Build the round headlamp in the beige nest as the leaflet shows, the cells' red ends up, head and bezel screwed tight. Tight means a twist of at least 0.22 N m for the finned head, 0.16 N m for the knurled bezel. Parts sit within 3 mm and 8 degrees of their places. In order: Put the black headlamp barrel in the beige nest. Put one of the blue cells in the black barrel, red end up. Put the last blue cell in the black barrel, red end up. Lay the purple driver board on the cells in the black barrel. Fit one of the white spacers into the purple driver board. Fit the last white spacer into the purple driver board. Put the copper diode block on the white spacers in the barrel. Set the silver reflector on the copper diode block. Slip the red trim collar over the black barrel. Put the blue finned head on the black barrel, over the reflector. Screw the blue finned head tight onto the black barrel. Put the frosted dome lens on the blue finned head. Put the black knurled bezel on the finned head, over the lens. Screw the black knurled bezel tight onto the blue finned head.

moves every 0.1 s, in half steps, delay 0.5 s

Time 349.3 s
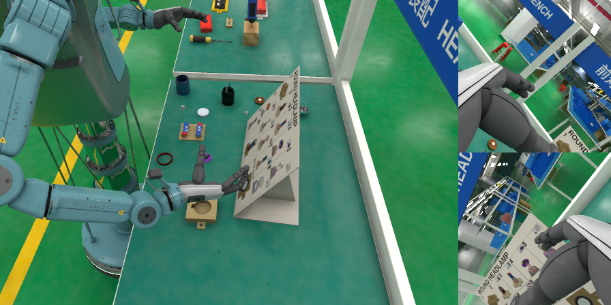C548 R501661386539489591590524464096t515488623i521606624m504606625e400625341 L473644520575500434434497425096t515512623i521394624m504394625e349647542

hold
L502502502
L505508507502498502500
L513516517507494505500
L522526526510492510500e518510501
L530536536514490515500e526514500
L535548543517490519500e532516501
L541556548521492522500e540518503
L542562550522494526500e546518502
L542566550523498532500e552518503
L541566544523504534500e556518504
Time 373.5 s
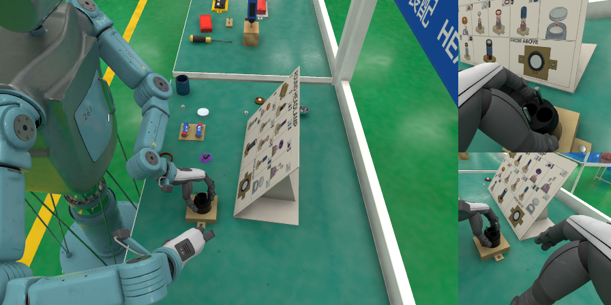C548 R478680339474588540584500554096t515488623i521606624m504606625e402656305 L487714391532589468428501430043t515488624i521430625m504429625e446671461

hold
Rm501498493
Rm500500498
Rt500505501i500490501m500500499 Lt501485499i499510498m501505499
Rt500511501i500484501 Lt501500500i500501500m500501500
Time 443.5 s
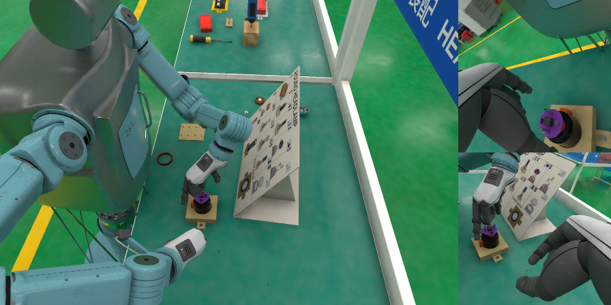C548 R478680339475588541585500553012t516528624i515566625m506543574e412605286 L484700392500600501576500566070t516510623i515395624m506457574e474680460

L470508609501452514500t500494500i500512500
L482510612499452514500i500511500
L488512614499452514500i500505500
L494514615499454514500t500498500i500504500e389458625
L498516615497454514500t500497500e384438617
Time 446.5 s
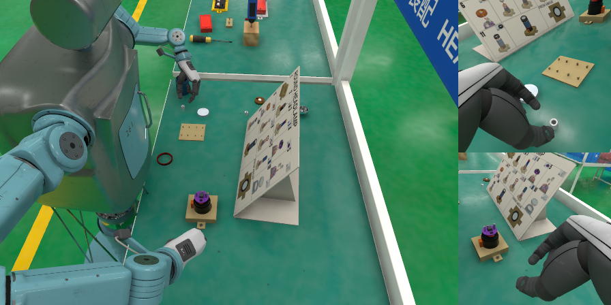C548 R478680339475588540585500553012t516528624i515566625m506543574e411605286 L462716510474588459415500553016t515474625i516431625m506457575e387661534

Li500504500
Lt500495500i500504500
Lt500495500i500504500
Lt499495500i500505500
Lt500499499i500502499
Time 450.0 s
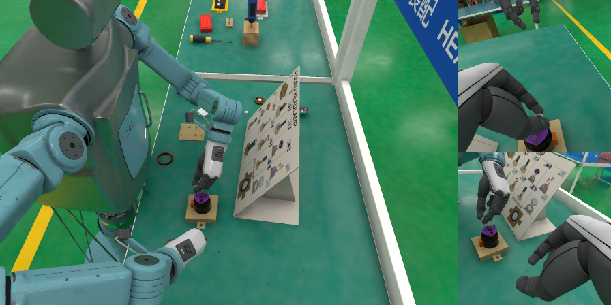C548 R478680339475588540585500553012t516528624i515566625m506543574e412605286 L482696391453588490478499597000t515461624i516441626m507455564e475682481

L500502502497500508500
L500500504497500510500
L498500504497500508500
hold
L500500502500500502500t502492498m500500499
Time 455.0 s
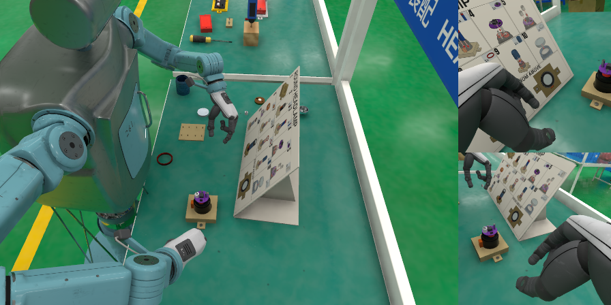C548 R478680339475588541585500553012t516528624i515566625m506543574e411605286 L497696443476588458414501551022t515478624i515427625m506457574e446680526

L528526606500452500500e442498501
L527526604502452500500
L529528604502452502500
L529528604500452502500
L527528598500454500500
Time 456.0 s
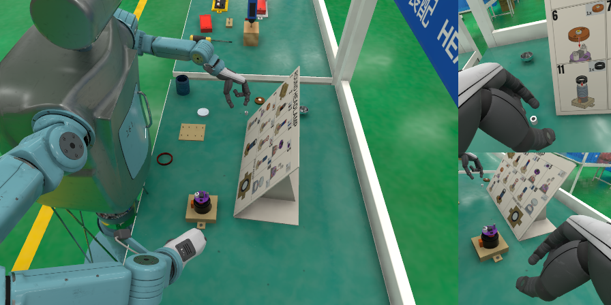C548 R478680339475588541585500553012t516528624i515566625m506543574e411605286 L514710498515588454405500468022t515478624i515427625m506457574e415673537

hold
hold
L507508487t500496500i500504500
L512518477
L514526473
L512528475t500497500i500504500
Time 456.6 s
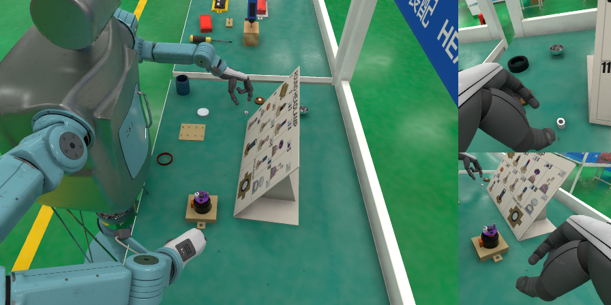C548 R478680339475588540585500553012t516528624i515566625m506543574e411605286 L518714506523588457412500453022t515478624i515427625m506457574e414678532

L508526481t500497500i500504500
L505524489
L502516496t500497500i500504500
Lt499497500i499504500
Lt499497500
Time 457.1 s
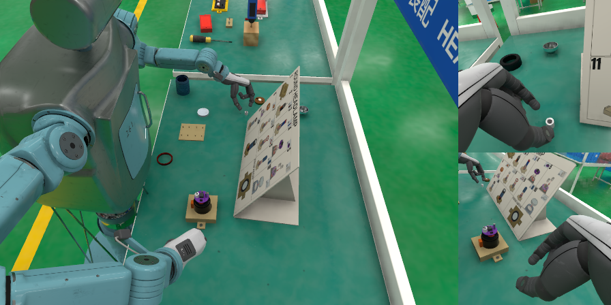C548 R478680339475588540585500553012t516528624i515566625m506543574e411605286 L520718502522588458412500453016t516475624i515430625m506457574e416681530

Lt499497500i500504500
Lt500497500i501505500
Lt500497500
Lt500497500i500505500
Lt500497500i500505500
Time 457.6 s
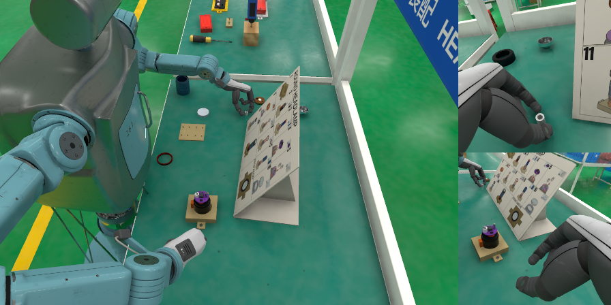C548 R478680339475588540585500553012t516528624i515566625m506543574e411605286 L521722500522588457412500453010t515471624i515436625m506457574e417684527

Lt500497500i500505500
Lt501500500i500501500
Lt501496499i501504498m500500499
Lt500493498i501507497m501500497
hold
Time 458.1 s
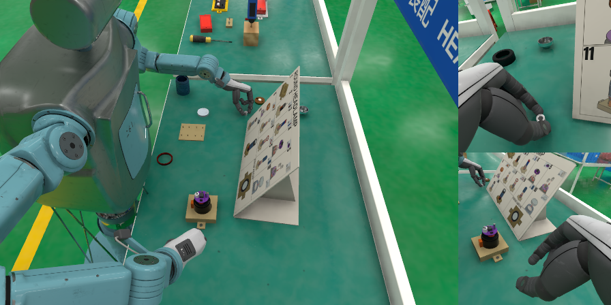C548 R478680339475588540585500553012t516528624i515566625m506543574e411605286 L521722500523588457412500453003t515467624i516441625m506457574e417684527

Lt500492498i501507498m500500497
Lm500500497
Lm500500497
L500498500m500500497
L500480496500504500500
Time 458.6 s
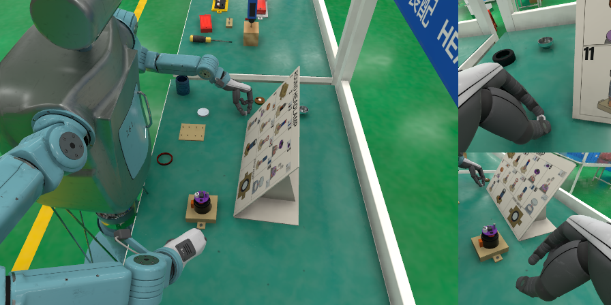C548 R478680339475588540585500553012t516528624i515566625m506543574e411605286 L521722500522588458412500453001t515466624i516444625m506457572e417684527

L497462486500508500500m500500497
L490458459500520500500
L484466433500532500500
L478474414500542500500t501492498m500500497
L475476404500546500500
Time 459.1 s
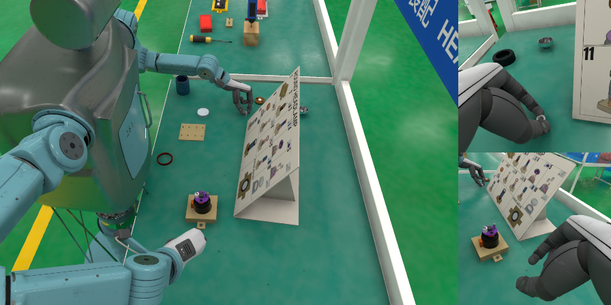C548 R478680339475588541585500553012t516528624i515566625m506543574e411605286 L521721500522588457412500453000t515466624i516444625m506456568e417684527

L473478398500550500500
L473478396500552500500m500499499
L474478396498550500500
L474478396498550502500
L474478394498550500500
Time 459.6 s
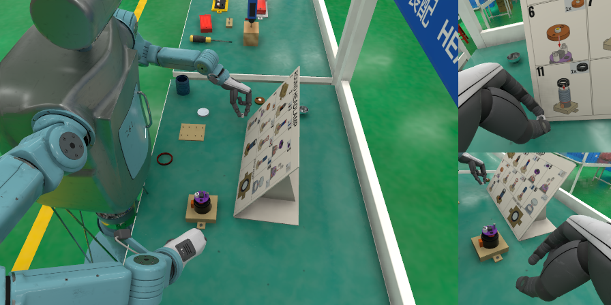C548 R478680339475588540585500553012t516528624i515566625m506543574e411605286 L517712485511588454403500477000t515465624i516444625m507456565e420680531

L474478394500552500500
L474478392500552500500
L474478394498550500500
L474478394498550500500
L472478394500550500500
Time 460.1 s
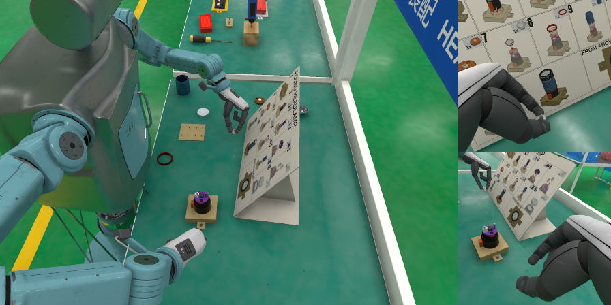C548 R478680339475588540585500553012t516528624i515566625m506543574e411605286 L509707457489588454403500522001t515465624i516444625m507455563e433679531

L472478392500550500500
L472478392500550502500
L472478394500550502500
L473480396498548500500
L475482402498544500500
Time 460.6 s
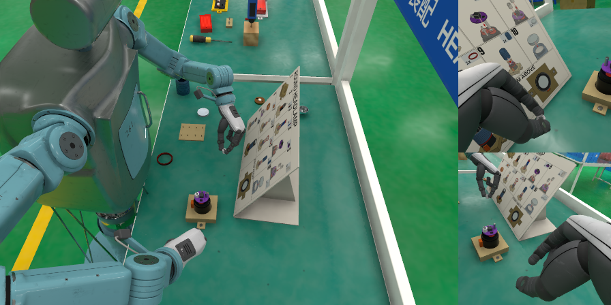C548 R478680339475588540585500553012t516528624i515566625m506543574e412605286 L501701429470588463423500564001t515465624i516444625m507455563e453684519

L478486412500540500500
L482500435500530500500
L488514459498520500500
L494512480
hold
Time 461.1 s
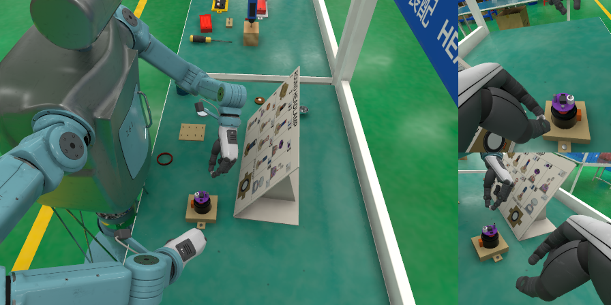C548 R478680339475588540585500553012t516528624i515566625m506543574e411605286 L493696402456588480459500591001t515465624i516444625m507455563e472683495

L500502500
hold
hold
hold
L502508500
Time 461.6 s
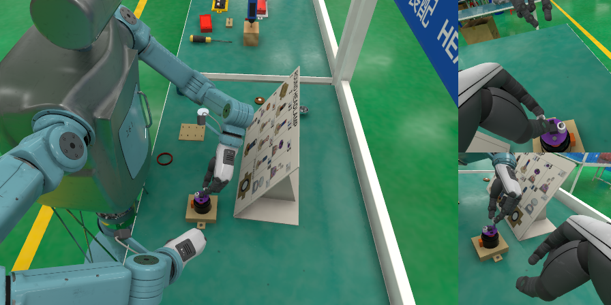C548 R478680339475588540585500553012t516528624i515566625m506543574e411605286 L489696390453588490478500598001t515465624i516444625m507455563e478679479

L502514502502500498500
L500520502
L500520500
L500522500
L500520500
L500514500
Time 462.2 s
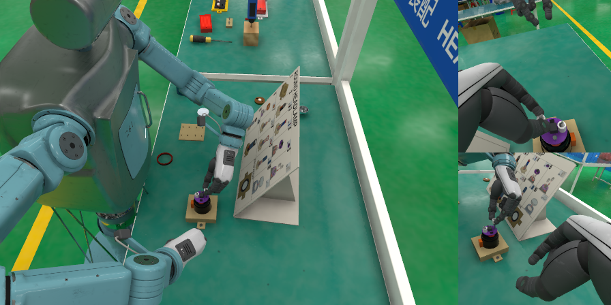C548 R478680339475588540585500553012t516528624i515566625m506543574e411605286 L490698390453588489477500597001t515465624i516444625m507455563e478680479

hold
hold
hold
hold
Lt501496499i501503499
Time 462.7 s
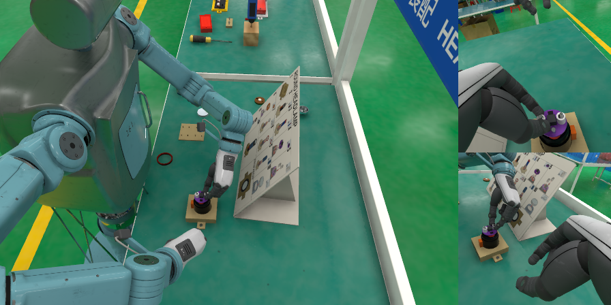C548 R478680339475588540585500553012t516528624i515566625m506543574e411605286 L490703390454588490477499597001t515465624i516444625m507455563e476681480

Lt500499500i500501500
Lt500501500i500499500
Lt500502500i500499500
Lt500503500i500498500
L500500500t500503500i499497500
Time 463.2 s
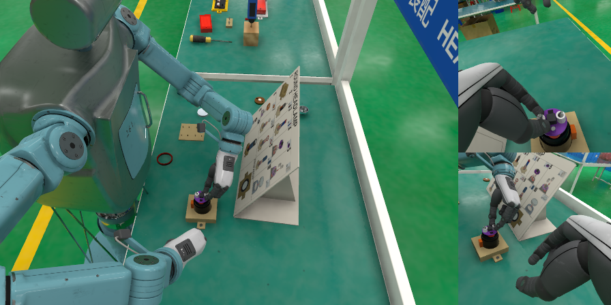C548 R478680339475588540585500553012t516528624i515566625m506543574e411605286 L490703390454588490477499597001t515465624i516444625m507455563e476681480

Lt500507500i499493500m500500502
L500498500t500505500m500501507
L500486500m500500505
L500474500t501500500m500500503
L500468500m500502504
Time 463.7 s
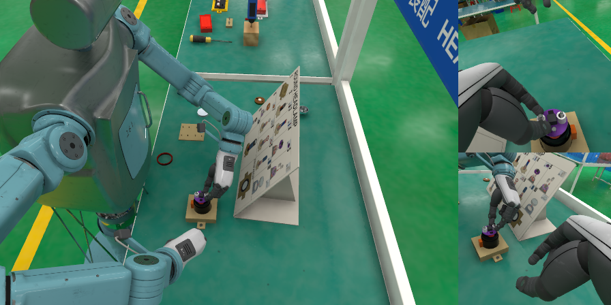C548 R478680339475588540585500553012t516528624i515566625m506543574e411605286 L490703390454588490477499597004t515468624i516442626m507455563e476681480

L500472500t500499500m500502504
L500482500
L500494500m500500502
Lm500499502
hold
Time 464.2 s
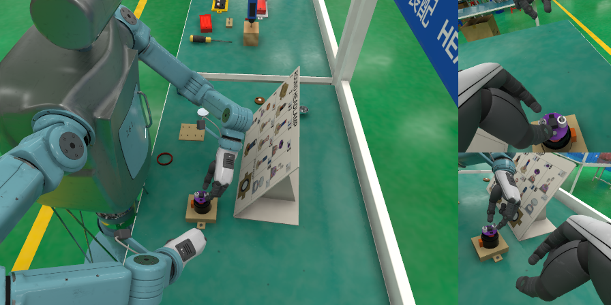C548 R478680339475588540585500553012t516528624i515566625m506543574e411605286 L490700390454588490477499597012t515473624i515435626m507456568e477681480

hold
Lt500501500i500498500
Lt500509502i499488502
Lt500523502i499474501
Lt501531500i500466498
Lt500531497i501472496
Lt500521496i501483496
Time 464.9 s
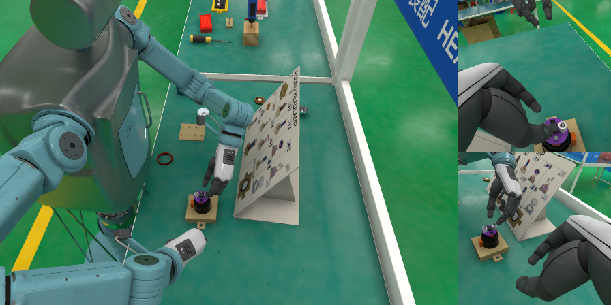C548 R478680339475588540585500553012t516528624i515566625m506543574e411605286 L490697390454588490477499597011t515472624i515435626m507457574e478679479

hold
Li500497500
Lt500502500
hold
hold
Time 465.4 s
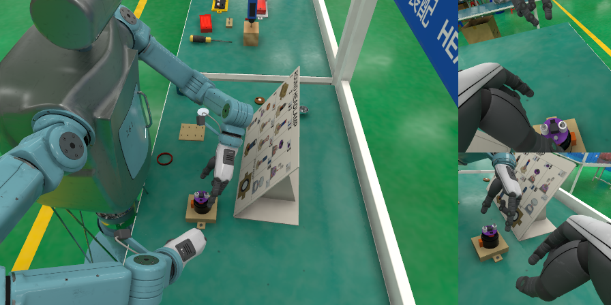C548 R478680339475588540585500553012t516528624i515566625m506543574e411605286 L490697390454588490477499597062t515505625i515399625m507457574e478679479

hold
hold
hold
hold
L501500506t500497501i500503501
L501500530502490498500t500489502i500512502
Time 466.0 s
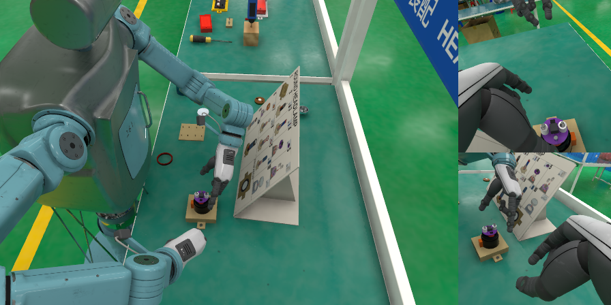C548 R478680339475588540585500553012t516528624i515566625m506543574e411605286 L490697390454588490477499597072t515512623i515394623m507457574e478679479

L499500558504478496500t500485501i500517498
L500500588505468493500t500487500i500515496
L500498608505462493500t500491495i500512489
L499498617507458491500t500491490i501511485e440510610
L499500617507458491500t501489483i500504492
L501502616507458491500t500491486i500503493
L504502616509458493500t500496492i500501497
L508504616509458493500t499499500i500502499
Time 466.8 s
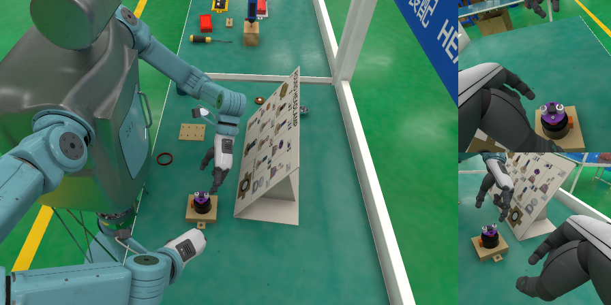C548 R478680339475588541585500553012t516528624i515566625m506543574e411605286 L490697401458590486464498593049t515498625i515411623m507457574e474682491

L512506613509458493500t500494500i501507498m500500498
L518510611509456493500t500499499i500500499m499500500
L524512610512456495500i500499499
L530514610512456497500
L536516607512456497500
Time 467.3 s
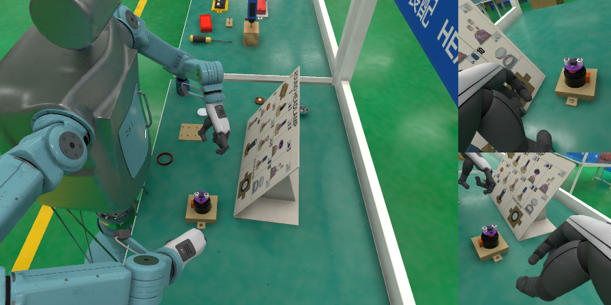C548 R478680339475588541585500553012t516528624i515566625m506543574e411605286 L491697432473594478431497572031t516485608i516421609m507457574e457680519

L542520605512456497500
L545522602512458497500
L549524600512458499500
L553526598512458499500
L555528595514456499500
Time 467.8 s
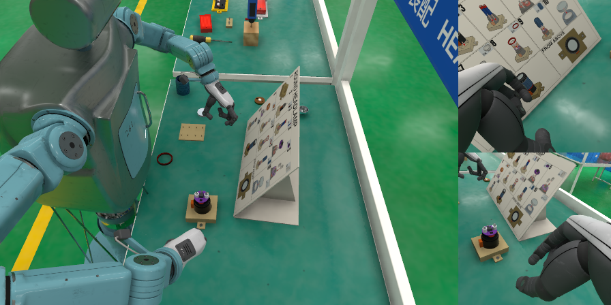C548 R478680339475588541585500553012t516528624i515566625m506543574e411605286 L497699461487597478408496540029t516483607i516422608m506457574e439668540

L557528593514456501500
L558528591512458501500
L558528591512458499500
L558528591514458499500
L558528587512460501500
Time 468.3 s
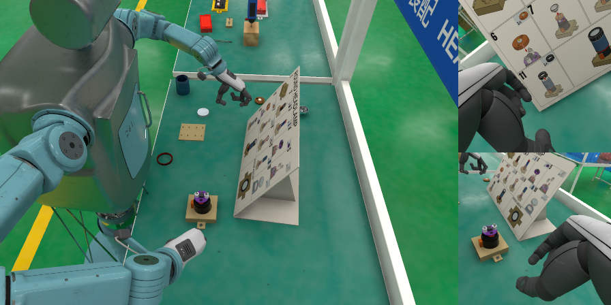C548 R478680339475588541585500553012t516528624i515566625m506543574e411605286 L509705488496599485400496501029t516484607i516422608m506457574e432660545

L550528564510468501500
L535526537508478499500
L519516514
hold
hold
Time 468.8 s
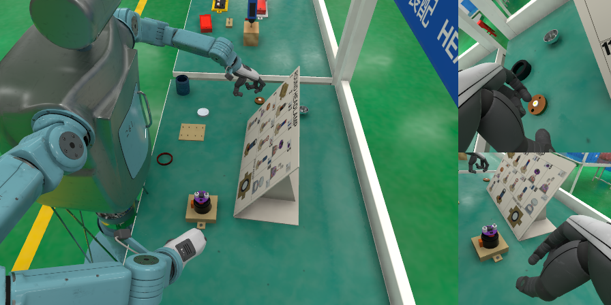C548 R478680339475588540585500553012t516528624i515566625m506543574e412605286 L524712513500600495407498463029t516484607i516422608m506457574e437666541

hold
L507514487500498500500
L512528477
L514534477
L511532483
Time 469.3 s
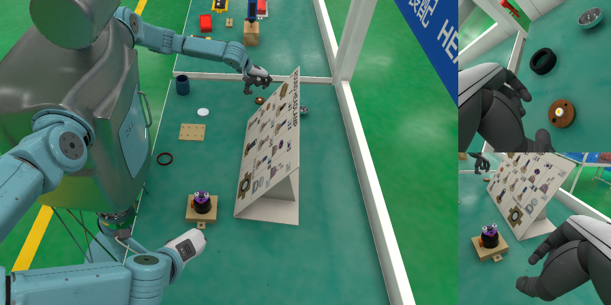C548 R478680339475588540585500553012t516528624i515566625m506543574e412605286 L532717523500600500415500447029t516484607i516422608m506457574e442671536

L505530491
L502524496
L500514500
hold
hold
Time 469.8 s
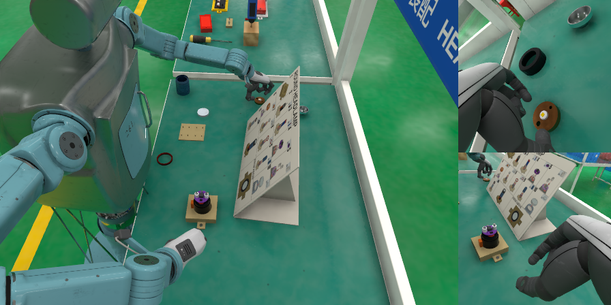C548 R478680339475588540585500553012t516528624i515566625m506543574e412605286 L535723520500600500415500447029t516484607i516422608m506457574e445674533

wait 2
Lt501495499i501505500
hold
L500502500
Lt500497500i500505500
Lt500501500i500501500
Lt500498500i500504499m500500498
